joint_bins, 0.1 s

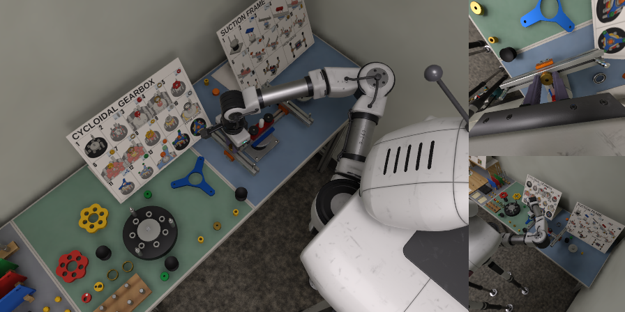R joints 69 110 -89 126 -73 80 153, 623 -30 154, 0 0 -100, 99 -14 0, 23. Torso joints 682. Base. Camera 218 385 1227, 31 -33 -89, -71 -71 1

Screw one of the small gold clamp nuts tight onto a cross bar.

128 128 128 128 128 128 130 1 128 128 128 128
